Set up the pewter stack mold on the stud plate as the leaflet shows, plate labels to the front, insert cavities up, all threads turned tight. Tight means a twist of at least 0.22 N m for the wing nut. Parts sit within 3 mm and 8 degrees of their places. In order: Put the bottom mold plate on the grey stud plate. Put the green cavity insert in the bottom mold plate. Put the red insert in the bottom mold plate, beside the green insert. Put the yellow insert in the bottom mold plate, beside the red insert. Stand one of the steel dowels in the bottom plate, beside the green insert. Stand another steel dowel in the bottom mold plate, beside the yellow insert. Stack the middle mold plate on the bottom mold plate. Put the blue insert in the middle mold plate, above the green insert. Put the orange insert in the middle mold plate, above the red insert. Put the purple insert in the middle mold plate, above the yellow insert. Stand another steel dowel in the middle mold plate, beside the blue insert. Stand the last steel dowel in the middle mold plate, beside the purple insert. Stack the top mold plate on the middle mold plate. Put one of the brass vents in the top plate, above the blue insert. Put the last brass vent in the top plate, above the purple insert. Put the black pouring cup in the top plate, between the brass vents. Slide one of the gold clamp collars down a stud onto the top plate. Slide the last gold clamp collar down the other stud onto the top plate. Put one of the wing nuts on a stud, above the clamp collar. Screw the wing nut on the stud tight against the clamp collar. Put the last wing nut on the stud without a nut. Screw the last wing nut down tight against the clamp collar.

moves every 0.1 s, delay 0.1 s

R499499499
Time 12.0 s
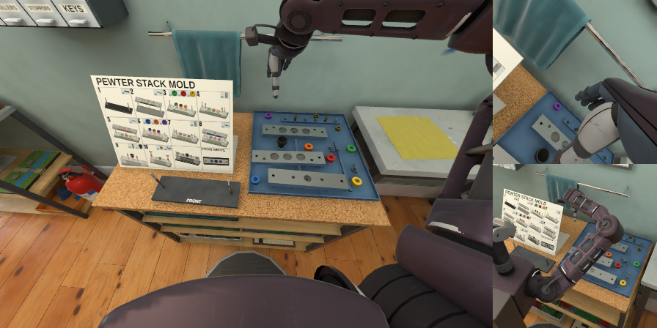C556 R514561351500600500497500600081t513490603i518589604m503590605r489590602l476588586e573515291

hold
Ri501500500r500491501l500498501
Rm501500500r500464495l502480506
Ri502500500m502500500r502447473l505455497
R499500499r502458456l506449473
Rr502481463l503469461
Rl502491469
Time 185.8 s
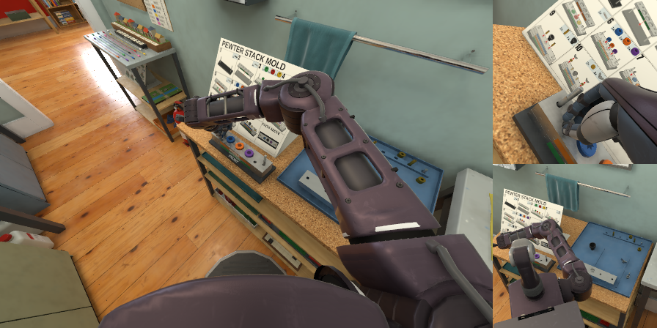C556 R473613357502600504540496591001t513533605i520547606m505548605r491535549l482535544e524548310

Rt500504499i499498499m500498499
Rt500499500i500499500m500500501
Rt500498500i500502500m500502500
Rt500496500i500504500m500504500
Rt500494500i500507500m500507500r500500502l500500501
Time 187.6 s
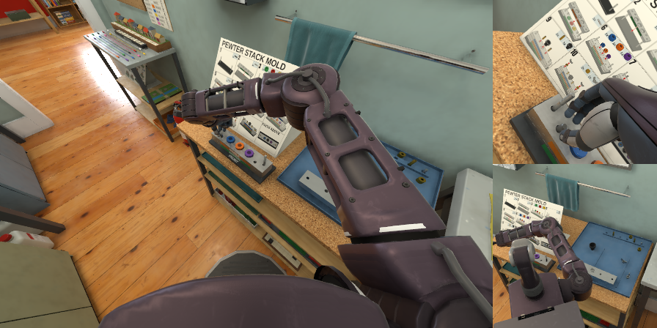C556 R473607357502600504540496591016t512525605i520553606m505554606r491534555l482533550e524545310

R524458505500501500500e516455492
R536463507500502500500e523454489
R545468508e530461489
R548470508499503500500e536472490
R549471507499503500500e539480490
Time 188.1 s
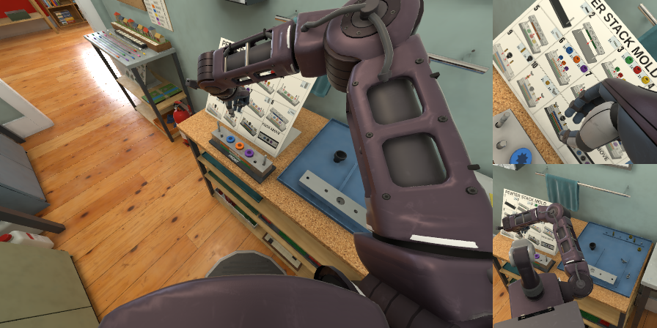C556 R490588361501600504543496590017t512525605i520554606m505554605r491534555l482533550e534524306

R549471506499503500500e536479487
R549471505500502500500e533477483
R548470504500502500500e533481483
R548471502500503500500e534487483
R549471501499503500500e534491483
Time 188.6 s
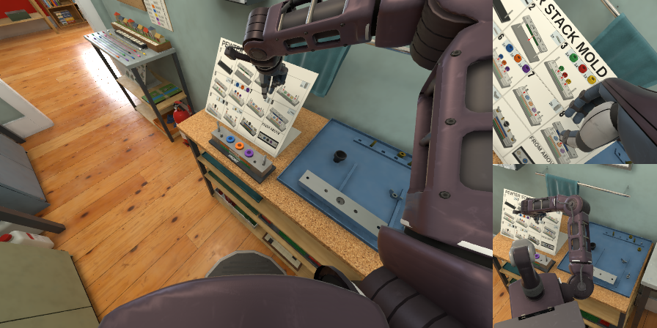C556 R515573364500600503547497588017t512525605i520554606m505554605r491534555l482533550e553513299

R549472500499503499500e533493482
R550473499500503499500e532495482
R551480498500503500500e533499482
R554488497500503500500e534503481
R555496495500503500500e534506481
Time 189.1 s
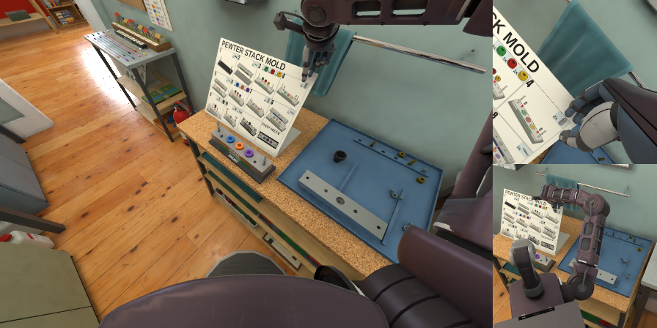C556 R542561364500600503552498586017t512525605i520554606m505554605r491534555l482533550e570510289

R555501493500503500500e535512482
R554510491499503499500e534518483
R552518491499503499500e532520483
R549523490500503500500e529520483
R548525489500503500500
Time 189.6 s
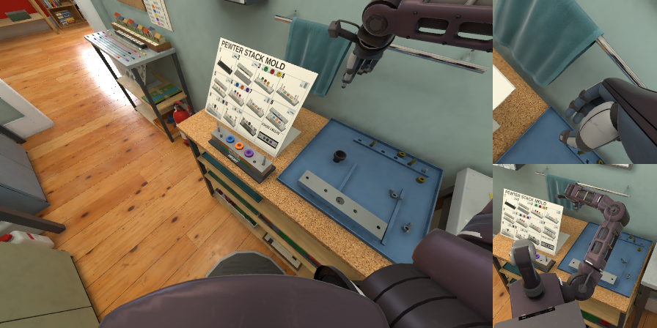C556 R570565360500600502556498583017t512525605i520554606m505554605r491534555l482533550e587517280

R548526487500503500500e529528480
R548526485500503499500e528531480
R548527484500503499500e526533478
R547527484500503500500e522533479
R546526483500503500500e519531478
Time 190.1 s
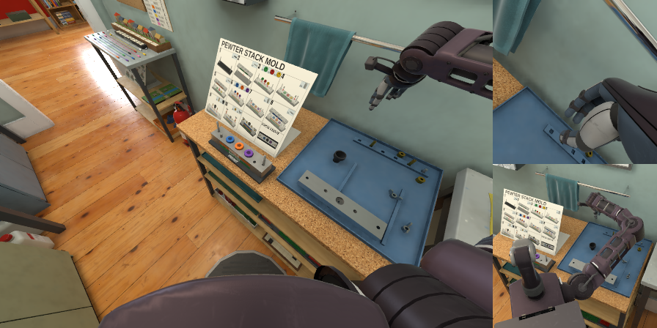C556 R595579353500600502560499580017t512525605i520554606m505554605r491534555l482533550e601531269

R545526482500503500500e516528478
R545527480
R545527479500503500500
R545527477499503500500
R544527477499503500500
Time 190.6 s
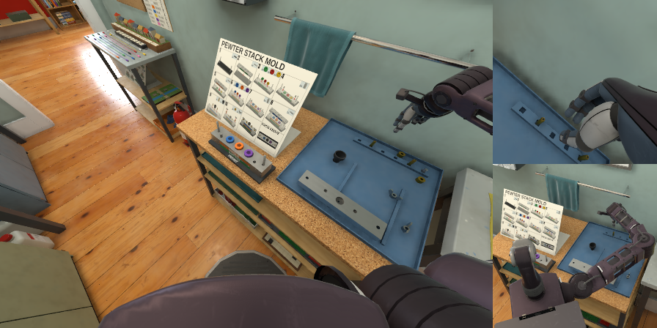C556 R619594343500600501564499577017t512525605i520554606m505554605r491534555l482533550e609545258

R543527476500503499500
R542527476500503499500
R542527474500502500500
R541526474500502500500
R538524475500503500500
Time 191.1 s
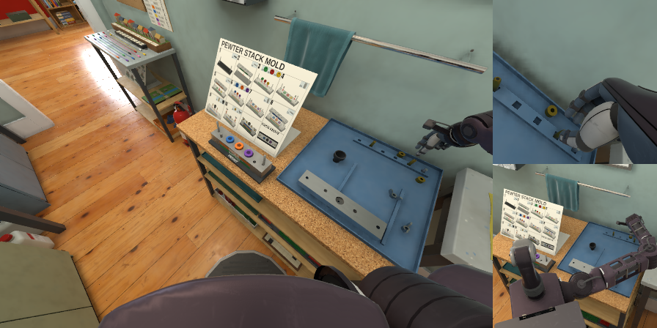C556 R642608331499600500567500574017t512525605i520554606m505554605r491534555l482533550e612552248

R531521479
R523515484
R514510489500501499500
R506505494
R501501498
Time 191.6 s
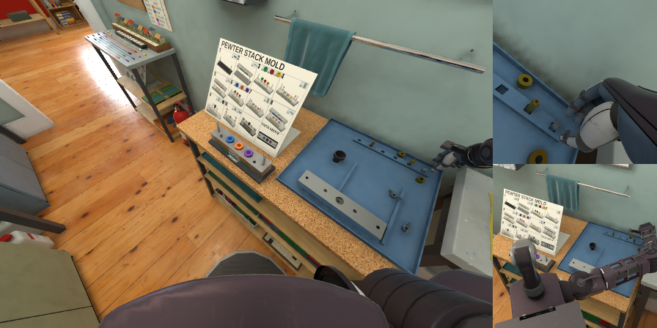C556 R655617322500600500569500572017t512525605i520554606m505554605r491534555l482533550e612554245

hold
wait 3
R497499501
hold
hold
hold
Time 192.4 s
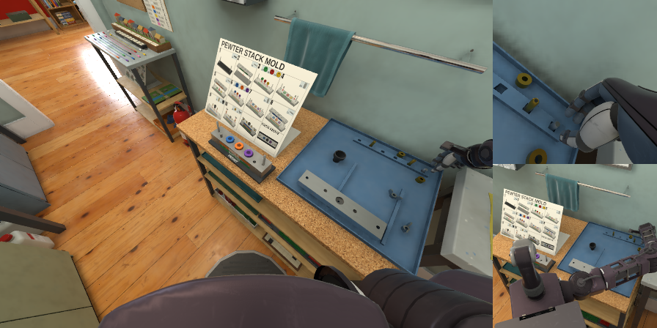C556 R655617322500600500569500572017t512525605i520554606m505554605r491534555l482533550e612554245

R497506503
R495512505
R496514505
R498512501
hold
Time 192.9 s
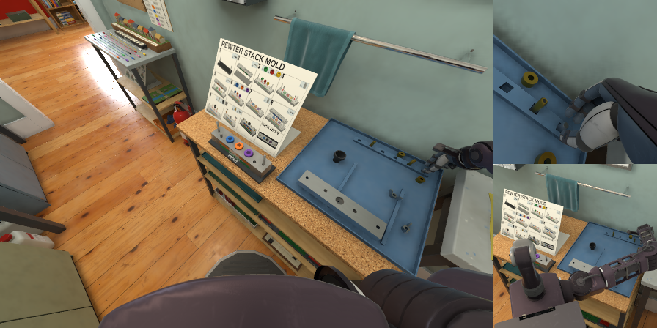C556 R654621324500600500569500572017t512525605i520554606m505554605r491534555l482533550e612554248

R499501499
hold
Rt500506500i500494500m500495500
hold
Rt500506500i499493500m500495500
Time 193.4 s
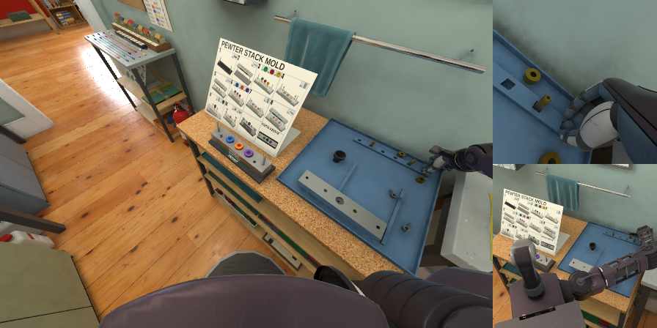C556 R654623324500600500569500572011t512527605i521551606m505552605r491534555l482533550e612554249

Rt500506500i499493500m500495500
Rt500506500i500493500m500495500
Rt501501499i500498499m500495500
Rt501506498i499495498m500499499
Rt502511496i498494498m500497498r500500499l501500499
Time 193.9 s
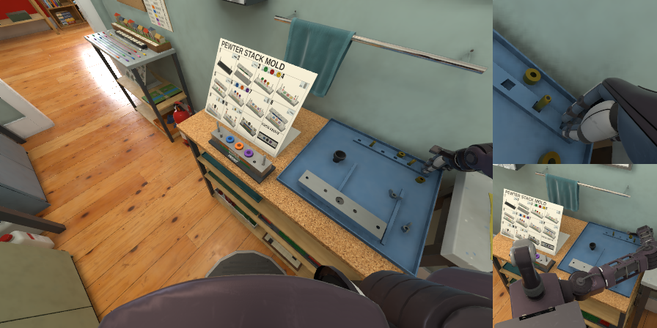C556 R654623324500600500569500572003t512530605i521545606m505546606r491534555l482533550e612554249

Rt501511497m500498498r500500497l501500498
Rm500497498
Rl500500498
Rm500496498r500500498l500500498
hold
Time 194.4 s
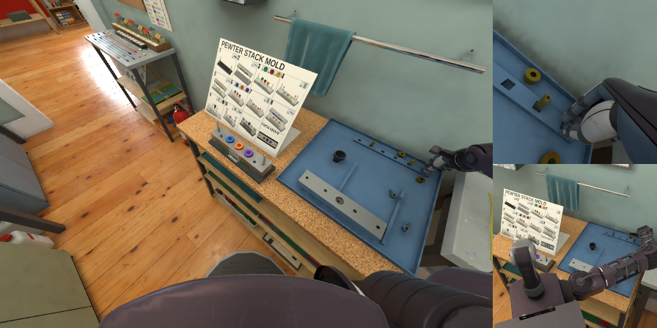C556 R654623324500600500569500572001t512532605i521545606m505547605r491534552l482533547e612554249

Ri498493498r500500498l501500498
hold
R498498500
R498489500r500501499l500501499
R496478500t502510497i499495498
R487470502500499500500r500501499
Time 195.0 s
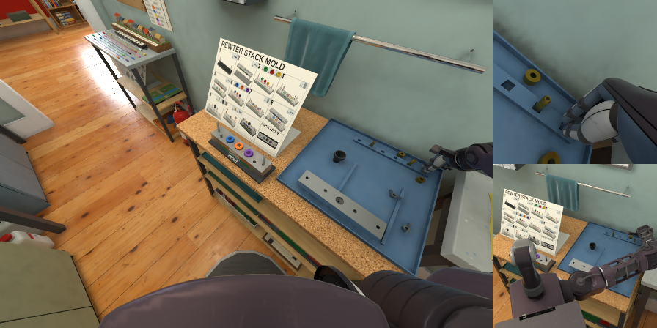C556 R654621324500600500569500572000t512532605i520544606m505547605r492534550l482533545e612554248

R476469506500497500500r500501499l500501499
R462475510500495500500i499497499m500495498
R450481512500493500500
R444486513500492500500
R442488512501492500500
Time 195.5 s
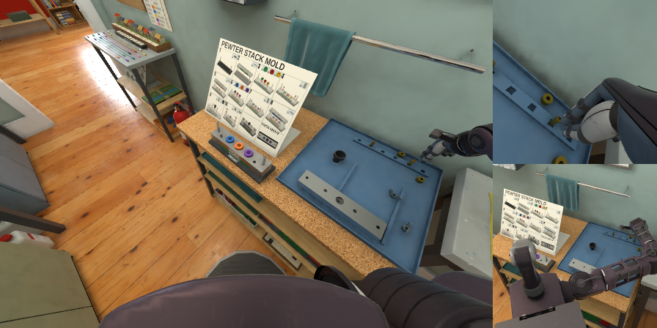C556 R640608327500600500565499576000t511532605i521542606m505547605r492535549l482535544e613554243

R441489511501492501500
R441489510500492501500
R440490509500492501500t504511497i499498499r500501499
R441491507500492500500
R441491506500492500500
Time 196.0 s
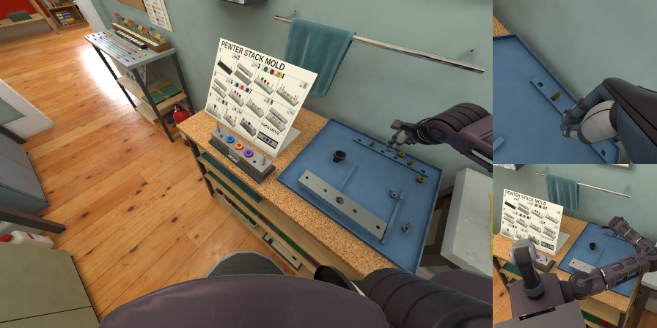C556 R610602333500600502554498584000t511532605i521542606m506547605r492535549l482535544e612553246

R441491505500492500500
R440492504500492501500
R441493502500492501500
R441493501500492500500
R441493500500492500500e487486531
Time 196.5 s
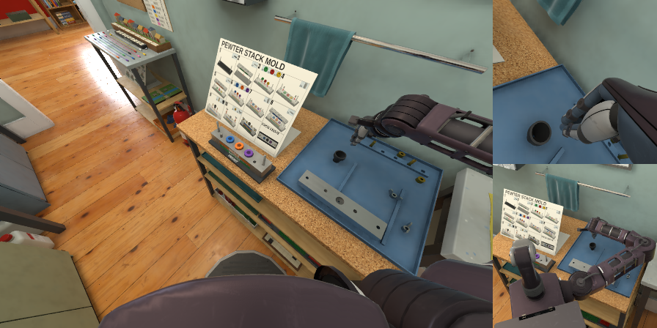C556 R580598336500600502541498591000t511532605i521542606m506547606r492536548l482535544e610549257

R440494499500492500500
R441494497500492500500e481484534
R440495495500492500500e476478536
R440495495501492500500e470469536
R440496494501492500500e463467536
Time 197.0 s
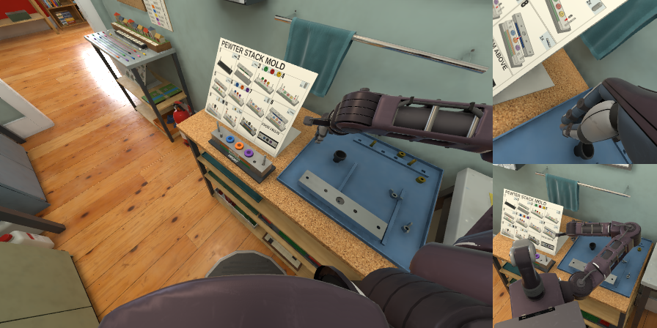C556 R550595335500600503528497596000t511532605i521542606m506547606r492536548l482535544e600541275

R441497492500492500500e460469533
R441497490500492500500t505511496e453469531
R443499490500493500500e451473528
R446504489500493500500e450480525
R452512490500493500500e452489522
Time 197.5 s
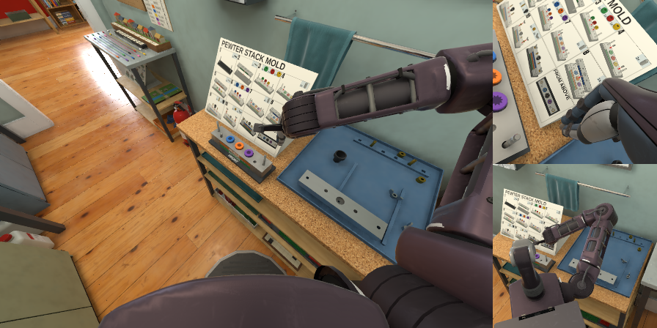C556 R520594331501600504515496599000t512532605i521543606m506547606r492536548l482535544e578524293

R466524492501495500500e463505520
R479533495500497501500e475518518
R489531497
R494522498
R497511498
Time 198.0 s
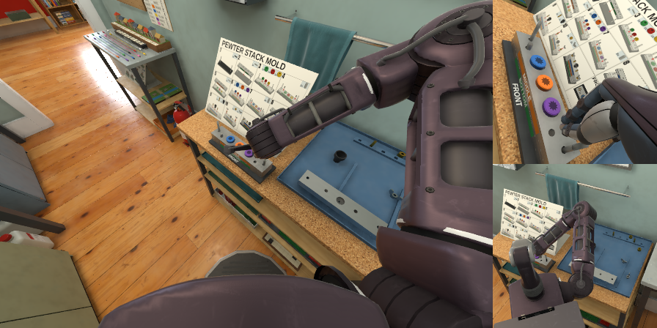C556 R504606328500600504507496600000t513532605i521543606m506547605r492536548l482535544e561527303

hold
R499500499
hold
hold
hold
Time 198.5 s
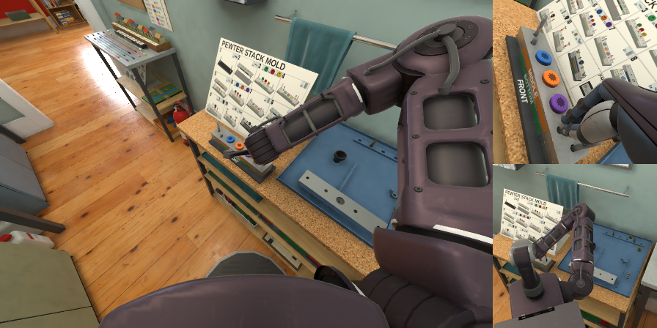C556 R504609328500600504507496600000t513532605i521543606m506547605r492536548l482535544e560530304

hold
R500500499
hold
Rt503510497m499494497
hold
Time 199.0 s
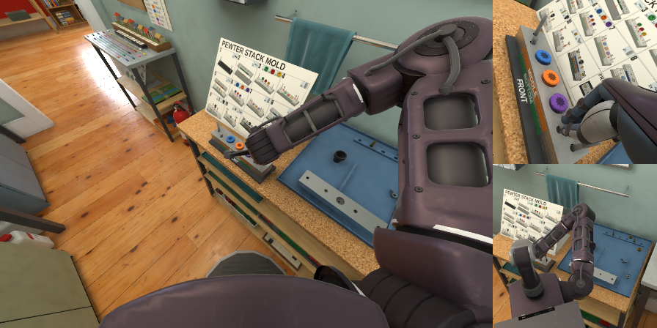C556 R504609328500600504507496600000t513533605i521543606m505547605r492536548l482535544e560530304

hold
R499499499501500499500t500510497i498495498m500497498
R498500498
R498501498
hold
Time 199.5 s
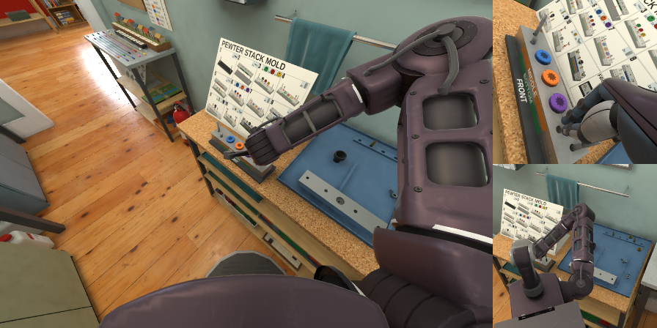C556 R504609327500600504507496600000t512533605i520541605m505547605r492536548l482535544e559530304

R500502499t502506498i501503501
R499503499i501503501m500495498r500499501
R499503499l500499501
R499502499i500501500
R499503499r500500501
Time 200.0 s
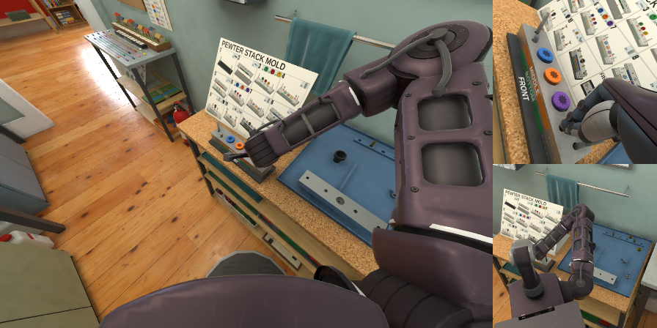C556 R504611327501600504507496600000t510536604i519538604m505549606r492535549l482534544e559531305

R499504500
R499499500
Rt503506498m501495498
hold
Rr500500499
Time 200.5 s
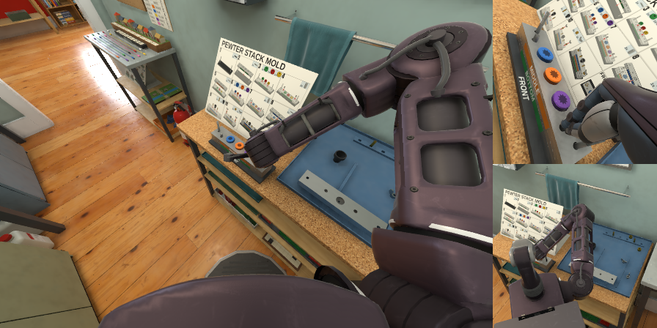C556 R504611327501600504507496600000t510536604i519537604m505548605r492535550l482534545e559531305

Rm500495498
hold
Rt503504499
R499498499r500500501
R499496499
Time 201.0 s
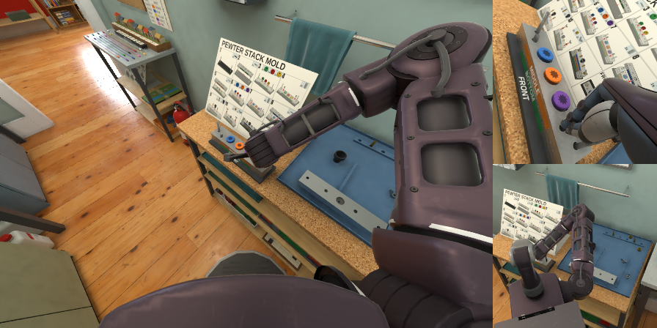C556 R504611327500600504507496600000t510536604i519537604m505548606r492535549l482534545e559531305

R499495499
R499496499
hold
R499499500
hold
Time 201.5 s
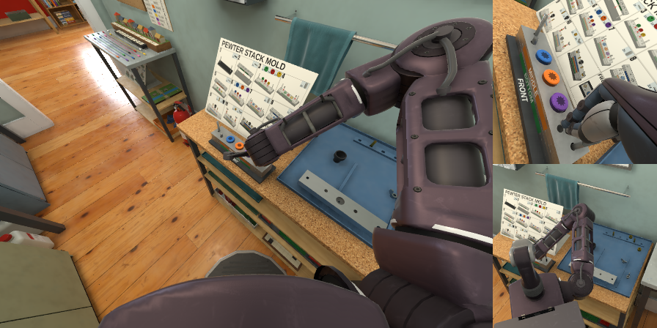C556 R504609327500600504507496600000t510536604i519537604m505548606r492535550l482534545e560530304

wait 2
R500500500
R501500502500499499500
R502500502
R501501501
R499503500
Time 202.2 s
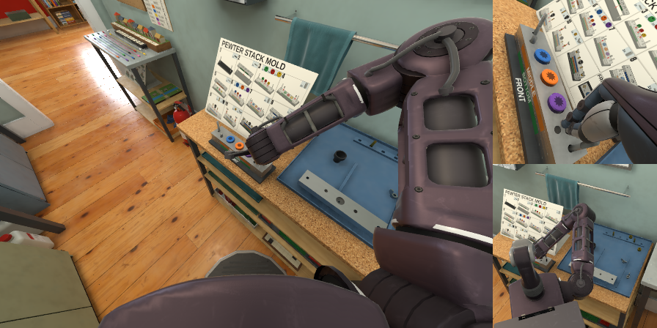C556 R505609328501600504506496600000t510536604i519537604m505548606r492535550l482534545e560530304

R499503499
R499503499
R499503499
R499503499
R499503499
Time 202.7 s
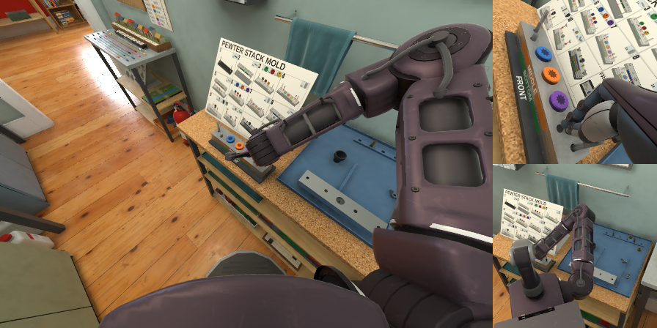C556 R505611328501600504506496600000t510536604i519537604m505548606r492535550l482534545e560532305

R499499499t503505498
hold
hold
Rt503505499
hold
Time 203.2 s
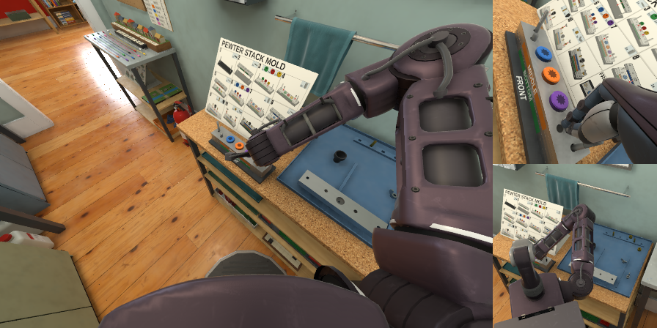C556 R505611328501600504506496600000t510537603i519537604m505548606r492535550l482534545e560532305

hold
R499498500t503504499m500495498
R499497500
R499496499
R499496499
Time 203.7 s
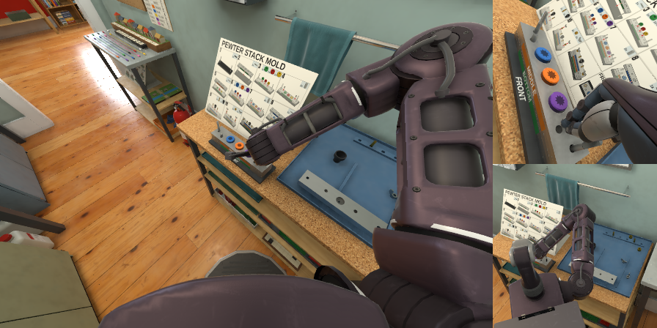C556 R505610328501600504506496600000t510537604i519538604m505548606r492535550l482534545e560531305

R499497499
hold
hold
hold
R501499501
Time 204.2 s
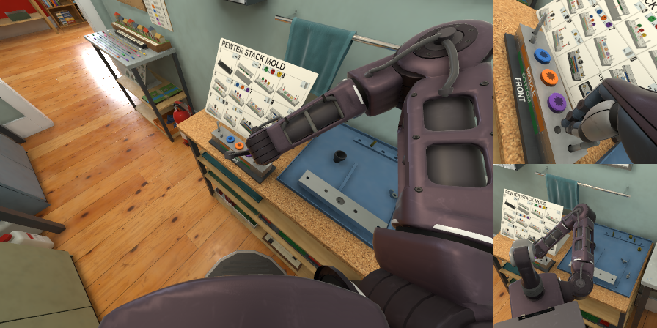C556 R505609328501600504506496600000t510537604i519538604m505548606r492535550l482534545e561531304

R502500503501501500500
R501501503
R500502501
R499502499
R499503499
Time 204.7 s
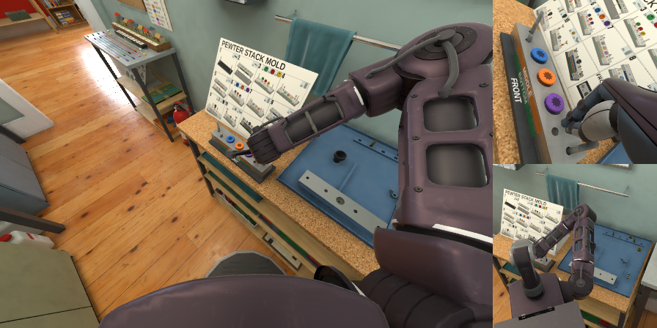C556 R506610329501600505507495600000t510537604i519538604m505548606r492535550l482534545e561531304

R499503499
R499503499
R499503499
R499499499m500495498
Rt503504499
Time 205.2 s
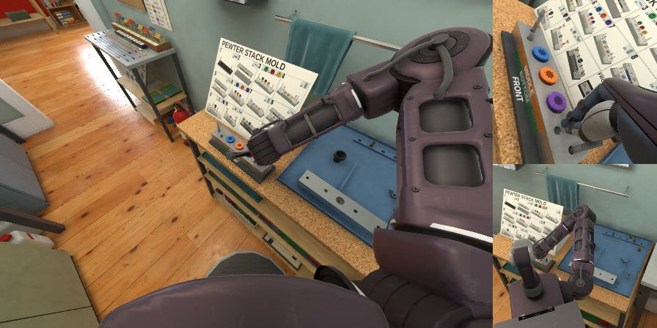C556 R506611329501600505507495600000t510537604i519538604m505548606r492535550l482534545e561532305

hold
Rm500495498
Rt503504499
hold
hold
R499498499
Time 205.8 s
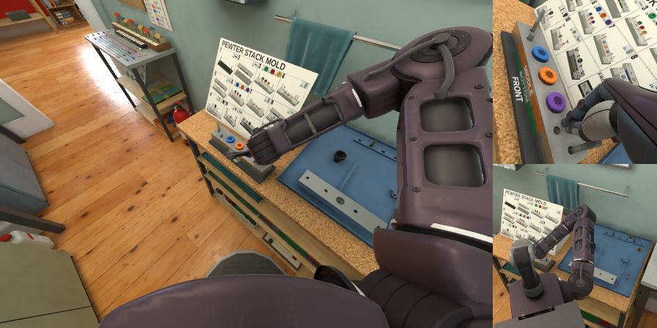C556 R506611329501600505507495600000t510538604i519539604m505547606r492535550l482534545e561532305

R499497499
R499496499
R499496500
hold
hold
